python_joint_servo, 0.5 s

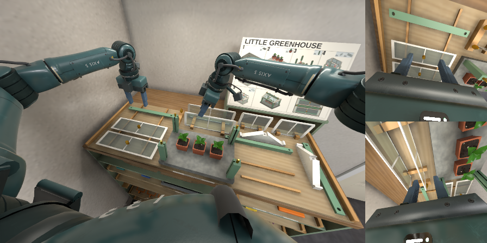R joints 96 7 -98 66 -74 71 -32, 537 57 146, 3 28 -96, -100 1 -3, 37. L joints 93 56 -90 84 -89 92 -152, 514 348 148, 0 0 -100, 0 -100 0, 64. Torso joints 409. Base. Camera 108 22 490, 69 20 -70, 27 -96 0
right.servo_j([1.681, 0.120, -1.714, 1.160, -1.294, 1.241, -0.559])
right.gripper.move(0.037)
left.servo_j([1.622, 0.971, -1.577, 1.471, -1.549, 1.612, -2.645])
left.gripper.move(0.064)
torso.move(0.409)
base.move(0.000, 0.000, 0.000)

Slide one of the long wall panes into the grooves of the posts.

right.servo_j([1.726, 0.001, -1.814, 0.987, -1.338, 1.433, -0.609])
